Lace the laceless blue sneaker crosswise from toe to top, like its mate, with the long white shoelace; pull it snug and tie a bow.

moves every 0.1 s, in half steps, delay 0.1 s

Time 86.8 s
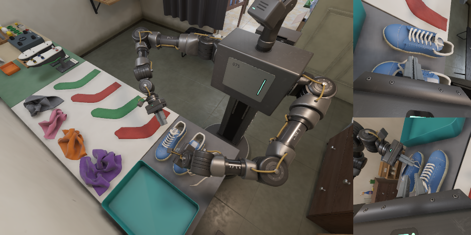C556 R476684366539553425422563504014e446631480 L491707339467577554558471576001e575652295

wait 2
L502502499501498502500
L505504497
L509506496504496503500
L509506496504496504500
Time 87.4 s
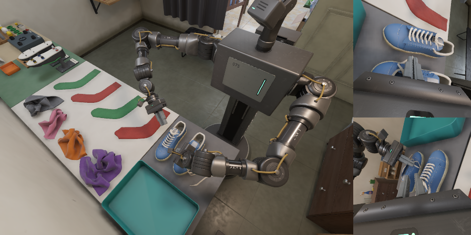C556 R476684366539553424422563504014e446631480 L492708339467577554558471576001e576653295

L507506496
L507506496
L507504496
L509506496
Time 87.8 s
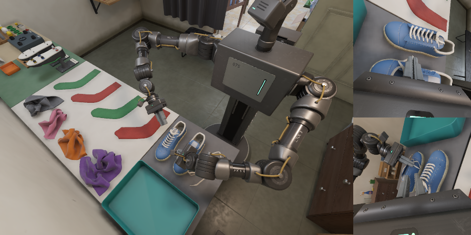C556 R476684366539553425422563504014e446631480 L493709338464575555557471577001e579656293

L511504495
L511504495
L508504494
L507504496
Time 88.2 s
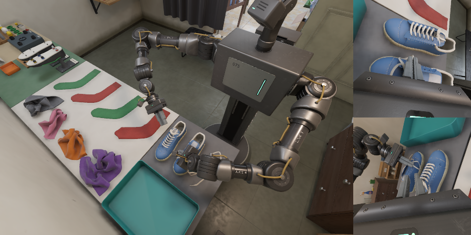C556 R476684366539553425422563504014e446631480 L495710338464575555557471577001e581657292

hold
hold
hold
hold
hold
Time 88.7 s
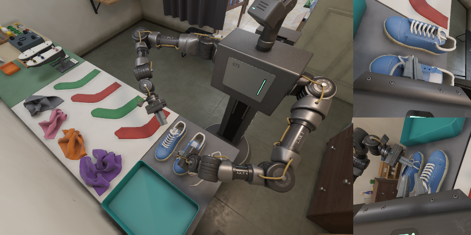C556 R476684366539553424422563504014e446631480 L496710337464575555557471577001e581658292

hold
L501500497
hold
hold
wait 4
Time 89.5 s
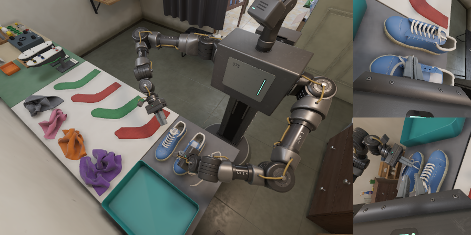C556 R476684366539553424422563504014e446631480 L496711337464575555557471577001e581658292

hold
L502500499500500500511
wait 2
L502498499
hold
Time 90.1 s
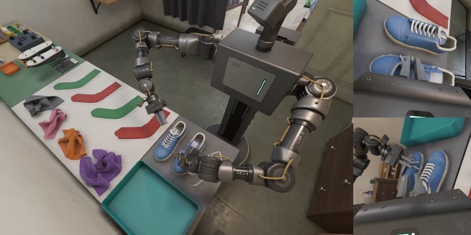C556 R476684366539553425422563504014e446631480 L496711337464575555557471577012e581658292

hold
L500498500
L501494497
L504490494497500499500
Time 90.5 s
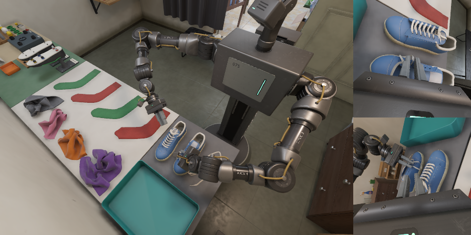C556 R476684366539553425422563504014e446631480 L496710337464575555557471577012e582657291

L507488492496502496500
L509486491494504492500
L509486491491506487500e476448501
L510488493486508480500e462428508
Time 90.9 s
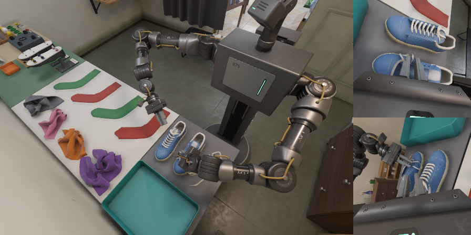C556 R476684366539553425422563504014e446631480 L497708335467577554557471577012e581655291

L511490495481510476500e450420521
L512494496479510472500e441418534
L513496496479510470500e437420545
L515498495478510473500e441426547
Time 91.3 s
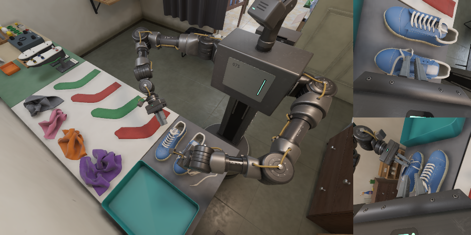C556 R476684366539553425422563504014e446631480 L499706334482587547558471576012e572640294

L517498494479510475500e449436550
L517498494483508479500e462450546
L519500493487506482500e470464533
L517500494492504488500e485476519
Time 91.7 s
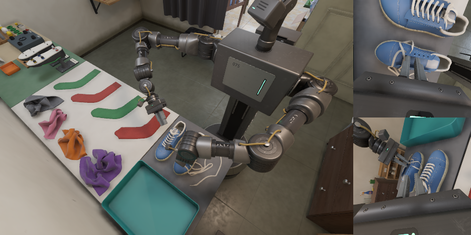C556 R476684366539553425422563504014e446631480 L502706333500594535557471577012e562628303

L516504496e499486503
L513502498
hold
L502500499
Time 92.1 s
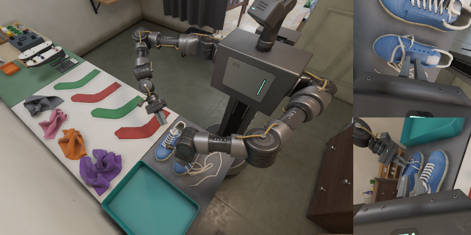C556 R476684366539553425422563504014e446631480 L505707332505595532557471577012e561624305

L500500500499500498500
hold
hold
L501504502
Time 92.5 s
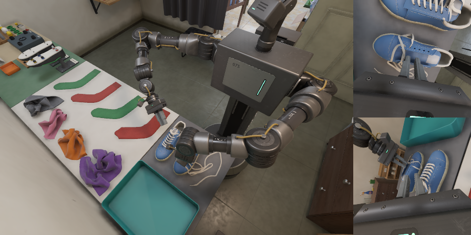C556 R476684366539553425422563504014e446631480 L505706332506595531557471577012e561624305

L501508502e499496498
L502514504e499496498
L502516504500500500503e499500498
L499520503
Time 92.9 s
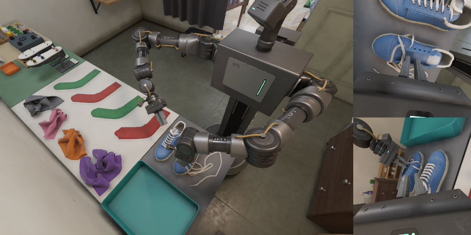C556 R476684366539553425422563504014e446631480 L505708332506595531557471577012e561624305

L497520499
L496514496
L492508493
L491504496
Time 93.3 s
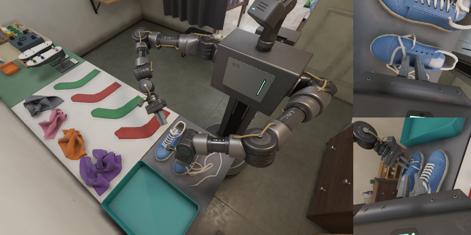C556 R476684366539553425422563504014e446631480 L505712333506595531557471577015e560626306

L492504497
L493502504
L489500505
L488500508
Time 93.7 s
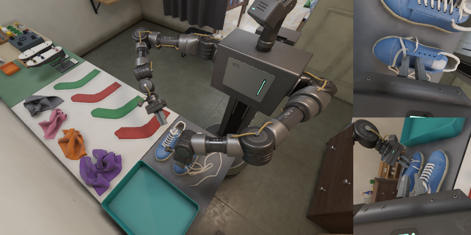C556 R476684366539553425422563504014e446631480 L503712332506595531557471577015e558626308

L488500508
L491500509
hold
hold
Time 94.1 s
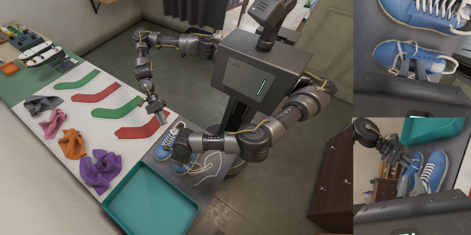C556 R476684366539553425422563504014e446631480 L501712334506595531557471577015e556627311

L500500500
hold
hold
hold
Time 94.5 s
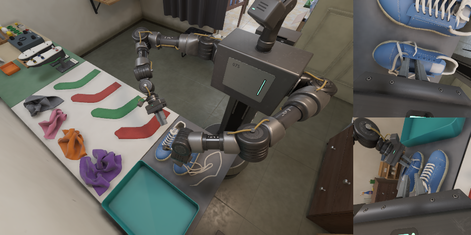C556 R476684366539553425422563504014e446631480 L501712334506595531557471577015e556627311

L500500500500500500485
hold
hold
hold
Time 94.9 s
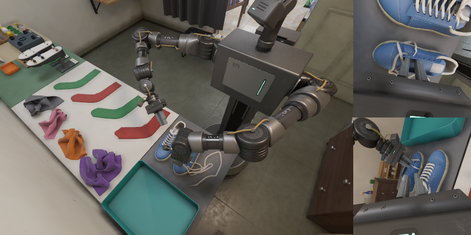C556 R476684366539553425422563504014e446631480 L501712334506595531557471577015e556627311

hold
hold
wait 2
L500500500
hold
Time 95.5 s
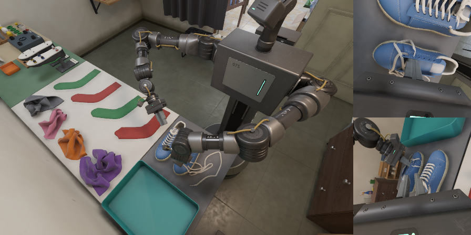C556 R476684366539553425422563504014e446631480 L501712334506595531557471577000e556627311

hold
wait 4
L502498499
L504498496
L510496493
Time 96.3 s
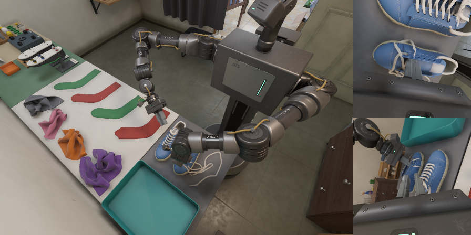C556 R476684366539553425422563504014e446631480 L501712334506595531557471577000e556627311

L514494488
L518488487
L518482487
R503500496502502499500 L518476491
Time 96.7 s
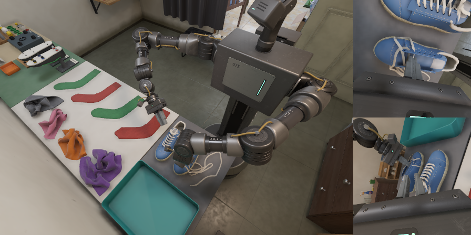C556 R476684366539553425422563504014e446631480 L503711332506595531557471577000e558626308

R504502489506504499500 L519470502
R504504473513508498500 L524466517
R506508454521514496500 L529462530
R511514432532520493500e475472392 L536464545e522476478
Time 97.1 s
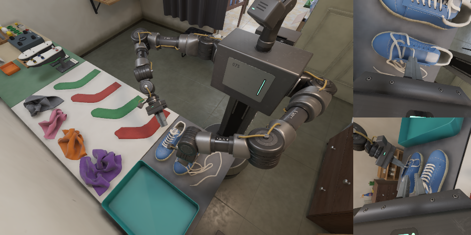C556 R476685363537556426423563510014e445631477 L507705333506595531557471577000e562622304

R513516413540526491500 L538468555499500503500e523466479
R515518401547530492500 L539474556496500506500e525466479
R516520394551534490500 L538478553492500511500e521478483
R521520395549532491500 L534484546487500515500
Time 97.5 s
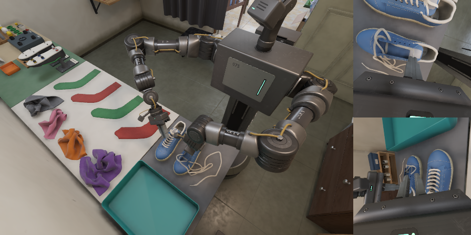C556 R479688346529573438431561540014e441625451 L514699343503596529558475578000e567617299

R528522399543528492500 L530490538483500520500
R542528405535524494500 L526496534479500524500
R555530412527518496500 L522498531476502528500
R569536423517510498500 L522500531475502530500
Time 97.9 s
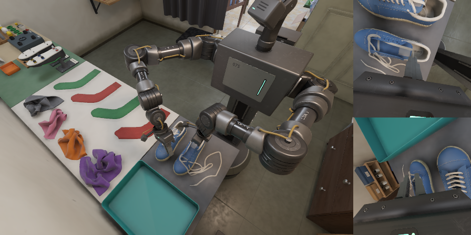C556 R485693326524587456444549567014e447618417 L520698350489598517560493580000e569614297

R579538429e555516396 L521500530475500530500
R589542433e556524407 L520500526478500527500
R590542435500502500500e556528416 L516498523482500522500
R582544441504506503500e564528417 L511500517486500516500e474474538
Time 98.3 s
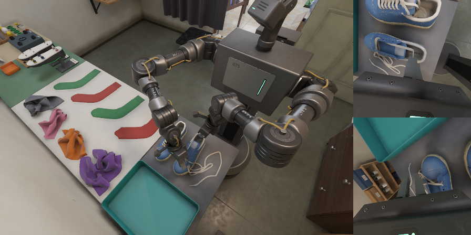C556 R501701313523589460446546571014e458621396 L524697356471596501559517579000e566611301

R571544449511510504500 L508500512490500512500e479472535
R552544461519516506500
R535548471527524509500
R516550483536530513500
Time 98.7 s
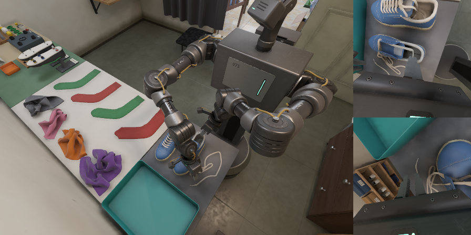C556 R513709303518593467451538579014e472626380 L525697358464593496558526577000e562607307

R506550490541534515500
R500544496540534513500
R497538499535530512500
R498528501525522510500
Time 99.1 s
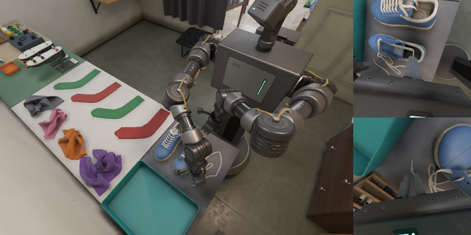C556 R515719301505599490468511594014e493629365 L525697358464593496558525577000e562607307

R497518499517516507500
hold
hold
hold
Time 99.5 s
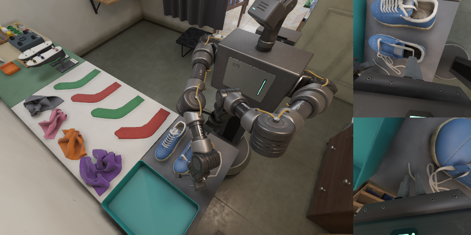C556 R514722301500600500477500597014e508633359 L525697358464593496558525577000e562607307

R500500500500500500500
hold
hold
hold
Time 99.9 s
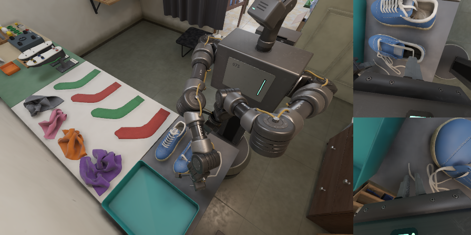C556 R514722301500600500477500597014e508633359 L525697358464593496558525577000e562607307

R499500498500502500500
R498502496498504501500 L500500500498500501500
R497506495498508501500
R495508494497510499500
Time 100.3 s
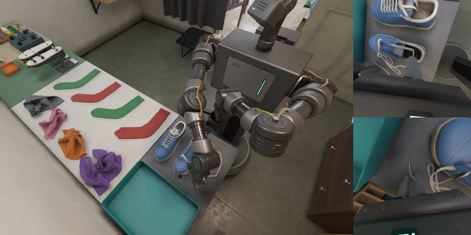C556 R514722301500600499478501598014e509633359 L525697358464593495558526577000e562607307

R494510492497510499500
R494512492497508499500
R497518495498506501500
R499524498
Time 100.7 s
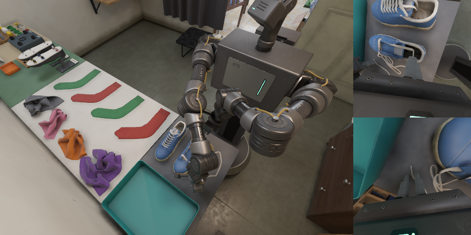C556 R513725299501600498484502599014e509635359 L525697358464593495558526577000e562607308

R500524500
R500522500
R500516500
R500510500499500498486
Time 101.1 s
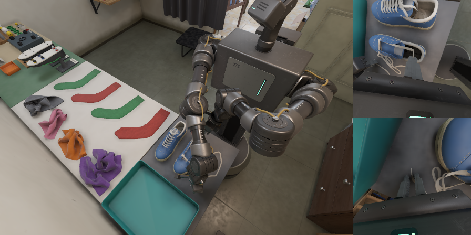C556 R513729299500600498485502599014e511639359 L525697358464593495558526577000e562607308

R500504500
hold
hold
hold
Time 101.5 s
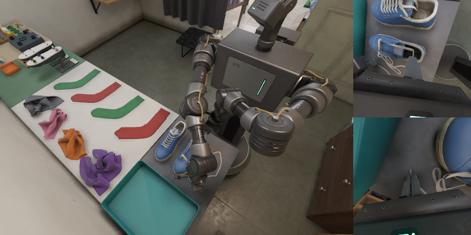C556 R513730299501600498485503599001e511640359 L525697358464593495558526577000e562607308

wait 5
R502494499
R502484499
R500468500
R499454503500502500500
R500440509501508493500 L501500502
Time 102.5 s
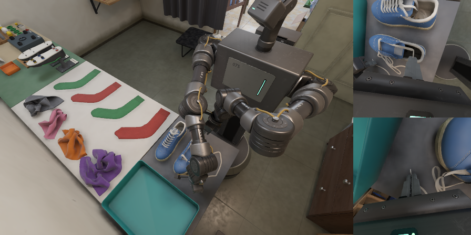C556 R513727299501600497485503599001e510638359 L525698358464593495558526577000e562607308

R503428514502514486500
R502418521502522477500e428440525
R505414529502530468500e412436539
R505410538503538461500e397446554
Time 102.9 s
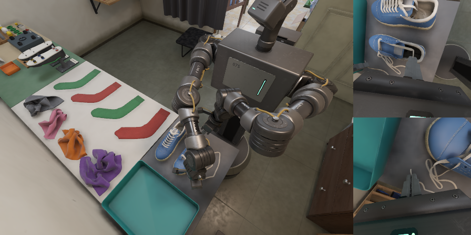C556 R514714301509600498494503600001e501628362 L525698358464593495558526577000e562607308

R506408544504542455500e387468565
R505410547505546453500e390482575
R505420551508548453500e395496581
R507432555511548459500e405510583
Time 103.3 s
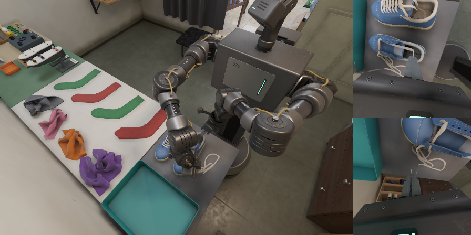C556 R515696309534594494522499598001e480620374 L525698358464593495558526577000e562607308

R505446555514548462500
R505468551515542468500
R503490541516536474500
R501518529513524482500
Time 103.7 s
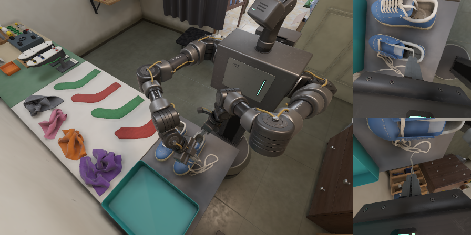C556 R515685319553584486549483586001e463624389 L525697358464593495558526577000e562607308

R498536514510516488500
R497548504506506495500
R496548497506502499500
R498540496
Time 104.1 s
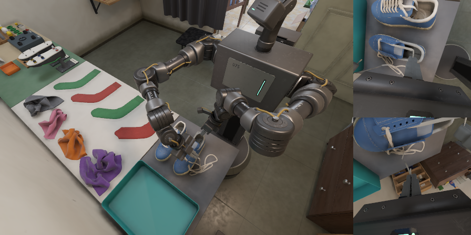C556 R515690323558580485557472577001e459632394 L525698358464593495558526577000e562607308

R498528496503500501500
R499514498
hold
hold
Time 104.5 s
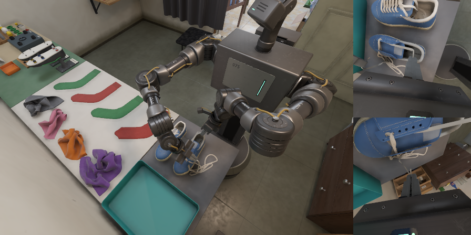C556 R514697322558580487557471577001e461635392 L525698358464593495558526577000e562607308

hold
hold
R500514500
R497528499
R497538499
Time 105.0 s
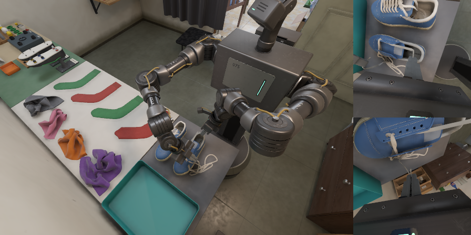C556 R514698322558580487557471577001e461635392 L525698358464593495558526577000e562607308

R496536500
R496534502
R496528504
R497518504
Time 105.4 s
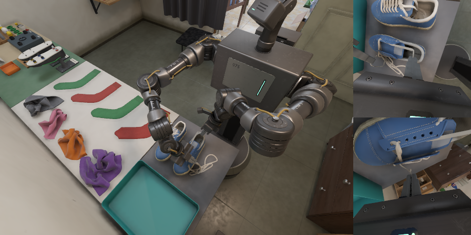C556 R514705322558580487557471577001e461639392 L525698358464593495558526577000e562607308

hold
hold
hold
R499502503501498502500
R497504504
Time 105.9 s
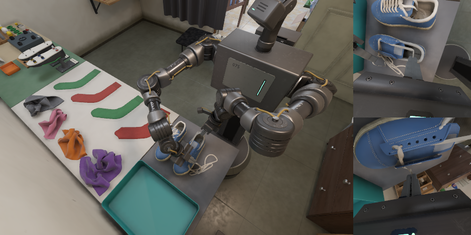C556 R513707323558580487557471577001e461641392 L525698358464593495558526577000e562607308

R496506504502498504500
R493506504502498504500
R492506506
R494506505
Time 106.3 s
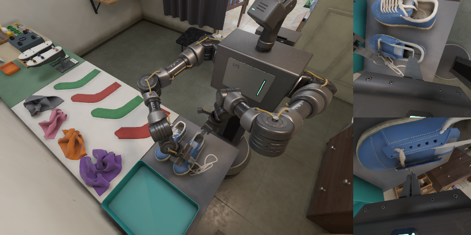C556 R512708323557582489556471577001e462640392 L525698358464593495558526577000e562607308

R495506507
R495506507
R494506510
R496506509
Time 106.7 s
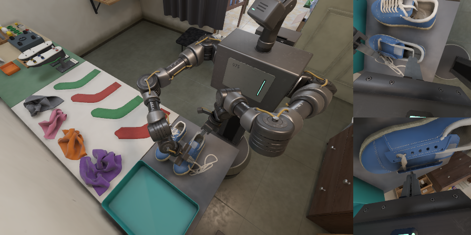C556 R511709325557582489556471577001e461641393 L525698358464593495558526577000e562607308

R496504506501500497500
R498502505
R497500504
hold
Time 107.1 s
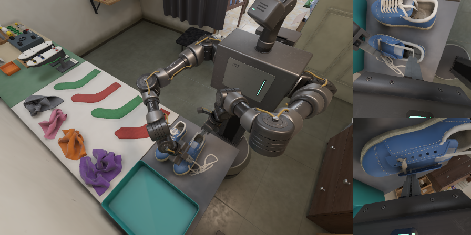C556 R510710326558581489556470577001e460642394 L525698358464593495558526577000e562607308

hold
hold
R500500500498500501511
hold
hold
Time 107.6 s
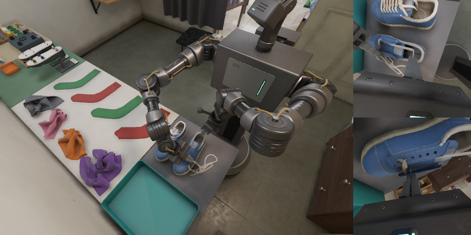C556 R510710326557581489556471578002e460642394 L525698358464593495558526577000e562607308

hold
hold
hold
R500498500
R497494499
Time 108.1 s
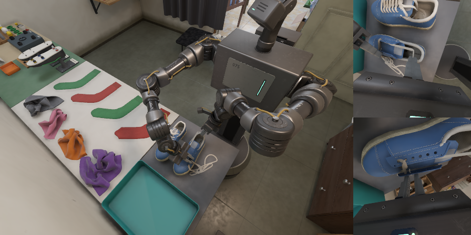C556 R510710326557581489556471578012e460642394 L525698358464593495558526577000e562607308

R494488501503500501500
R493486504504498504500
R492486506508496512500
R491486509513494518500
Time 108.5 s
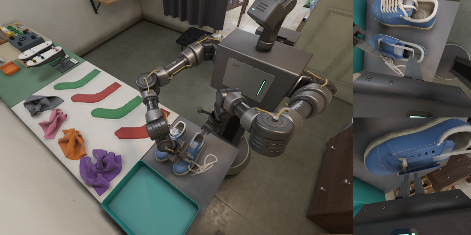C556 R509708327556582491556471577012e460640394 L525698358464593495558526577000e562607308

R490488512516492523500e526440458
R491494513521490528500e537426448
R491498518521488530500e544424449
R489502523521490528500e547438456
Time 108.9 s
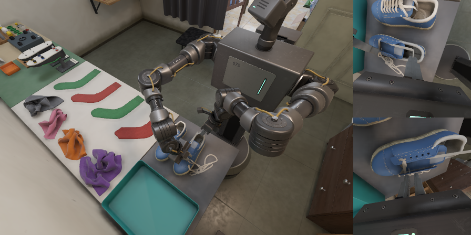C556 R507706329542591503556471577012e465629387 L525698358464593495558526577000e561607308

R489502523515492521500e535450471
R491510522512494514500e521468483
R492518520507496510512e511492490
R494520514
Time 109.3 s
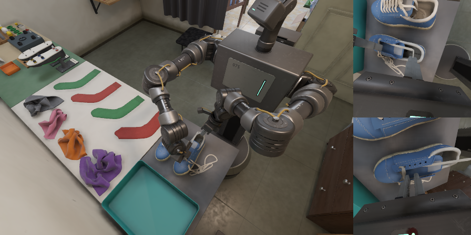C556 R505707333530594514556471577012e471620381 L525698358464593495558526577000e562607308

R495522507
R495520498
R496512491
R495508489
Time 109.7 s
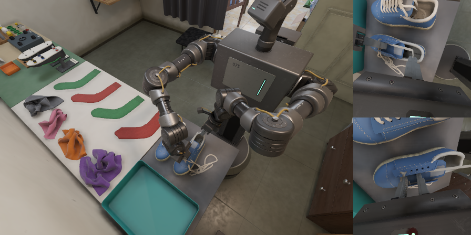C556 R504711334528595515556471577024e472621380 L525698358464593495558526577000e562607308

R499506489
R504504489
R511502490
R513500491
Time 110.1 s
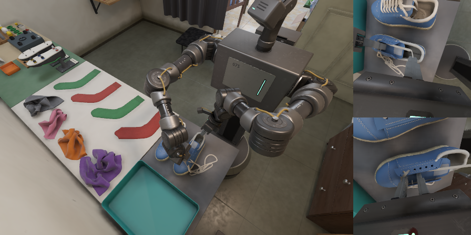C556 R504712332528595515556471577024e474622379 L525698358464593495558526577000e562607308

R512500492
R508500494
R506500495
hold
